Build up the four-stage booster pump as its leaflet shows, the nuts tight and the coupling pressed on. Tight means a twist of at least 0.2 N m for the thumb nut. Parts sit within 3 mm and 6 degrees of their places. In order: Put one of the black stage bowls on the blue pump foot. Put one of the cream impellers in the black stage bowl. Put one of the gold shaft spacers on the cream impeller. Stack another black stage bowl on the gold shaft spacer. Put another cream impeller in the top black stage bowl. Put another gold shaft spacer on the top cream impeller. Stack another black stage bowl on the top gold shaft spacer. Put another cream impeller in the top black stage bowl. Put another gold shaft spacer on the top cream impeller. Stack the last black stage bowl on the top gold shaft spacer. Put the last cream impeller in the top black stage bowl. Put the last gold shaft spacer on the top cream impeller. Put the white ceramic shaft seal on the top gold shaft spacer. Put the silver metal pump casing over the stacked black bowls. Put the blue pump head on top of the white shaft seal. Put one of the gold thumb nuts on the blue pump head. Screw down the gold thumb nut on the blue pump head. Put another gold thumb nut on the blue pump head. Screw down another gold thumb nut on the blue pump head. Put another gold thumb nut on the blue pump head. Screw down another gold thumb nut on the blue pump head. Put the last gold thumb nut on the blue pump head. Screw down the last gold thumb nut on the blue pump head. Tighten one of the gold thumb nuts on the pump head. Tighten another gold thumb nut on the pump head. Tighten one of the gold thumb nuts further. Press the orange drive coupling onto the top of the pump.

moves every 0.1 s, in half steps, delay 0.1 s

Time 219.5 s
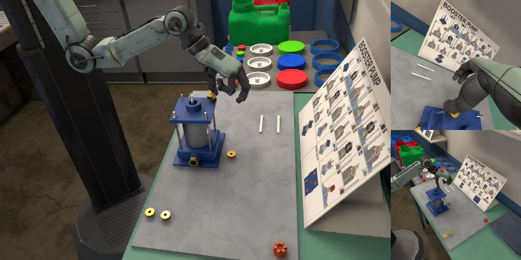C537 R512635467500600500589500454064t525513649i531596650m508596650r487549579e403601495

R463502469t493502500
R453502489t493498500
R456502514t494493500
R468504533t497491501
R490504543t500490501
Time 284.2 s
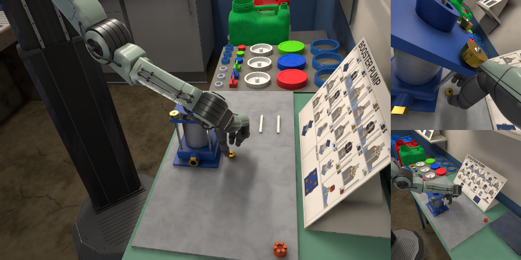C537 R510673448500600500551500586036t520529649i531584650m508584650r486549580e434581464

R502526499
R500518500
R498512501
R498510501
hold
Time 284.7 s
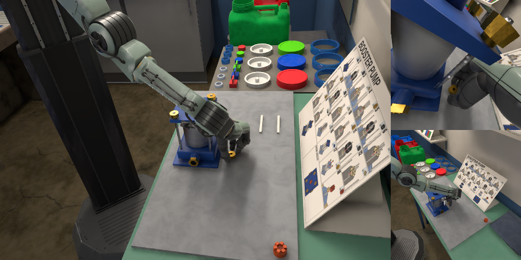C537 R510679448500600500551500586036t520529649i531584650m508584650r486549580e439576460

hold
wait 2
Rt500504500i500496500m500497500
Rt500508500i500492500m500494500
Rt500510500i500490500m500491500
Rt500505500i500494500m500490500
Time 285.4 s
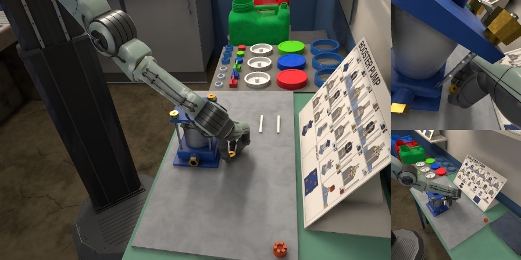C537 R510679448500600500551500586029t520532649i531580650m508581650r486549580e440575460

Rt500499500m500495500
Rt500502499i500497499m500501500
Rt501512497i499493498m500498498r500500498
Rt502521494i498490497m500493497r500500496
Rt503527491i498486495m500490495
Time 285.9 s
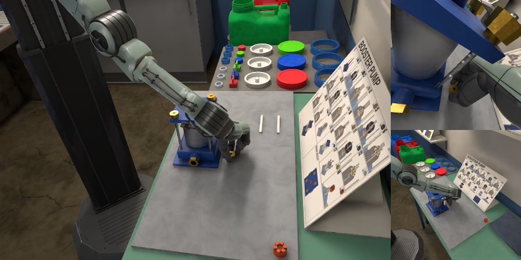C537 R510679448500600500551500586019t519536649i531575650m508574649r486549580e440575460

Rt503525491r500500496
Rt503521493i498487496m499492497r500500497
Rt503517495i497489497m499494498r500500497
Rr500501497
Rr500501497
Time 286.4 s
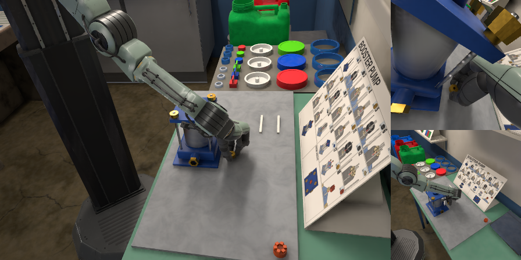C537 R510679448500600500551500586016t519539648i531575650m508573649r486549574e440575460

Rr500501497
R500494500
R502480499r500501497
R500466500
R498454501
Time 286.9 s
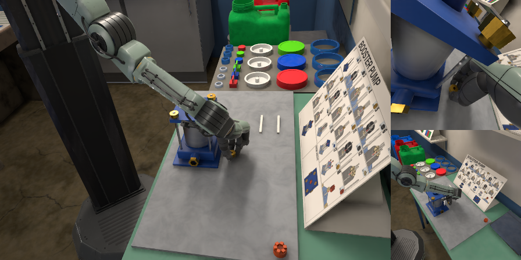C537 R510677448500600500551500586016t519539648i531575651m508573649r486550569e438577461

R498446501t503520493i498486495m500492497r500501499
R497438503t503523492i498485495m500491496
R497430503t504524492i498484495
R493424504i498485495
R488416508
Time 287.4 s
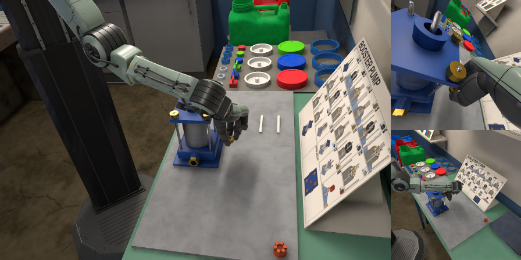C537 R510661448501600500551500586015t519539648i531575650m508572649r486552567e429585467

R483408514
R480406517
R475410520
R470412524501506502500
R461420529501510502500
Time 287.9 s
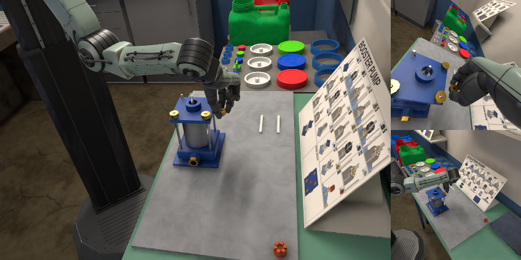C537 R506638451501600499552500586015t519539648i531575650m508572649r486552567e423590472

R445440540503512503500
R432462550503512503500
R425484556501512502500
R425498556501512502500
R432506552502512501500
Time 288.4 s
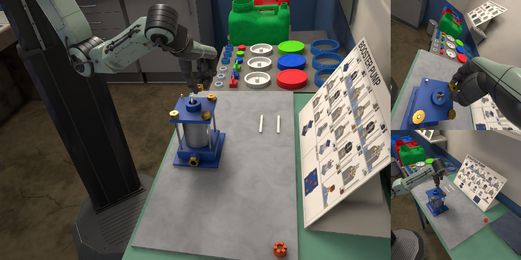C537 R489621463501600499561500579015t519539648i531575650m508572649r486552567e409598481

R445514544502512501500
R461526531502512501500
R474532518501512502500
R488526508501510502500t504523492
R497518503500510500500t503516495i498488496m500495498
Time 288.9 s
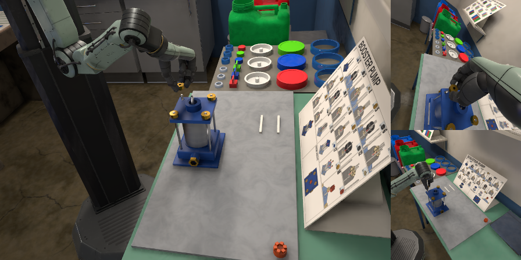C537 R475626474500600500570500571015t519539648i531575650m508572649r486552567e392603493

hold
R500502500t503517495
hold
hold
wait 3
R502502499
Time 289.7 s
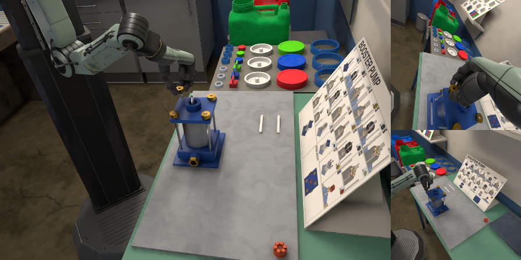C537 R475629474500600500573500568016t520538648i532575650m508572649r486552567e390603495

R504504501
R502506501
R500510500
R500512500
R500512500
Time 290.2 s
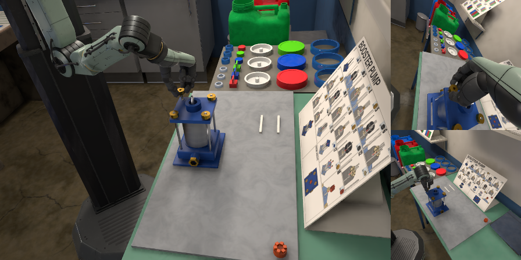C537 R475631474500600500573500568016t520538648i532575650m508572649r486552567e390603495

R500512500
R500512500
R500512500
R500510500500506500500
R498506501500530500500
